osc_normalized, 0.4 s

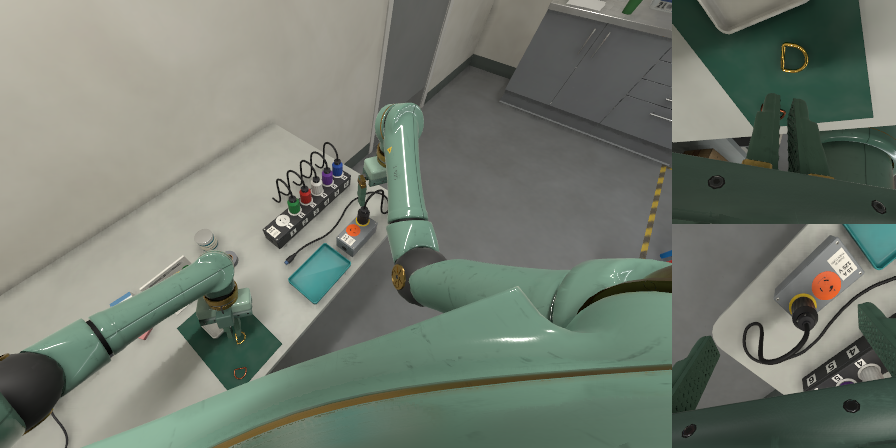R 473 -281 239, 0 0 -100, 0 100 0, 110. L 310 169 72, -34 13 -93, -7 -99 -12, 8. Base. Camera 88 -22 773, 53 -18 -83, -32 -95 0

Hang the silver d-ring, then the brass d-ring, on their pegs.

[0.000, 0.000, 0.000, 0.000, 0.000, 0.000, -1.00, -0.025, -0.037, -0.197, -0.127, 0.178, -0.227, 0.83, 0.000, 0.000, 0.000]
